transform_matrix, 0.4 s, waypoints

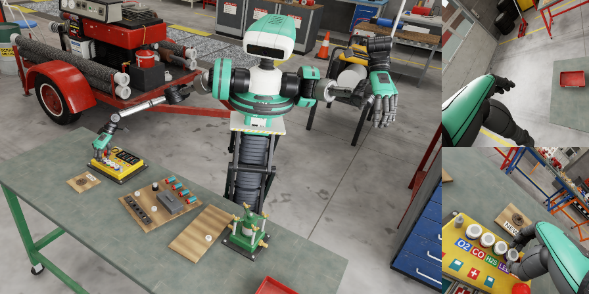R 143 -774 70, 0 0 -100, 86 -51 0, 22, tips 14 29 124, 23 65 125, 6 66 125, -10 43 56, -22 42 51. L 537 288 643, 0 0 -100, -99 -12 0, 96, tips 15 12 123, 21 -106 124, 4 -106 125, -13 -107 122, -28 -104 102. Base. Camera 1498 -176 1103, -83 0 -55, -5 100 7
right matrix: 0.509 0.861 -0.002 0.143 0.861 -0.509 -0.003 -0.774 -0.004 0.000 -1.000 0.070; gripper: 0.022; thumb: 0.014 0.029 0.124; index: 0.023 0.065 0.125; middle: 0.006 0.066 0.125; ring: -0.010 0.043 0.056; little: -0.022 0.042 0.051
left matrix: 0.122 -0.993 -0.002 0.537 -0.993 -0.122 -0.001 0.288 0.001 0.002 -1.000 0.643; gripper: 0.096; thumb: 0.015 0.012 0.123; index: 0.021 -0.106 0.124; middle: 0.004 -0.106 0.125; ring: -0.013 -0.107 0.122; little: -0.028 -0.104 0.102
base: 0.000 0.000 0.000

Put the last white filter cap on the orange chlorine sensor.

right matrix: 0.509 0.861 -0.001 0.143 0.861 -0.509 -0.003 -0.774 -0.004 0.001 -1.000 0.075; gripper: 0.031; thumb: 0.015 0.023 0.124; index: 0.023 0.071 0.125; middle: 0.006 0.071 0.125; ring: -0.010 0.042 0.060; little: -0.022 0.042 0.054
